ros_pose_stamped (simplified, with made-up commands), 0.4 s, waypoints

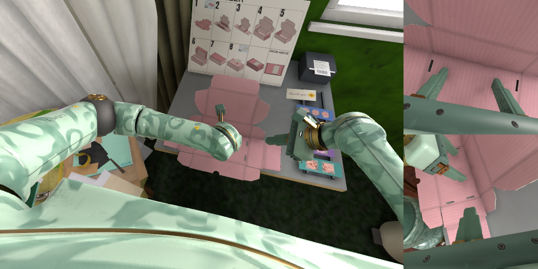R 418 -136 884, 19 59 -79, 98 -10 17, 0. L 425 18 826, 51 2 -86, 1 -100 -1, 80. Base. Camera 124 15 1373, 48 11 -87, 23 -97 0
right_pose: {position: {x: 0.4183, y: -0.1357, z: 0.8842}, orientation: {x: -0.683, y: -0.654, z: -0.287, w: 0.153}}
right_gripper: {position: 0.0000}
left_pose: {position: {x: 0.4249, y: 0.0178, z: 0.8259}, orientation: {x: -0.964, y: -0.005, z: -0.267, w: 0.008}}
left_gripper: {position: 0.0800}
base: {forward: 0.0000, left: 0.0000, turn_left: 0.000}

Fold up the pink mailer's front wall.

right_pose: {position: {x: 0.3291, y: -0.0944, z: 0.8593}, orientation: {x: -0.695, y: -0.640, z: -0.325, w: 0.037}}
left_pose: {position: {x: 0.4362, y: 0.0206, z: 0.8251}, orientation: {x: -0.994, y: -0.008, z: -0.109, w: 0.006}}
base: {forward: 0.0001, left: 0.0000, turn_left: 0.000}
